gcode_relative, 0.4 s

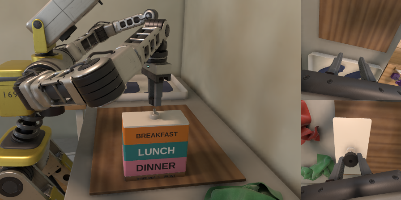R 389 -212 1043, 0 0 -100, -26 97 0, 34. L 460 348 1066, 0 -1 -100, -100 0 0, 42. Base. Camera 260 -951 1310, 15 93 -34, 99 -15 2

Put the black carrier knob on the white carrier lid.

T1 G91 G1 X1.0 Y-0.2 Z-7.9 A0.0 B0.0 C0.0 S24.0
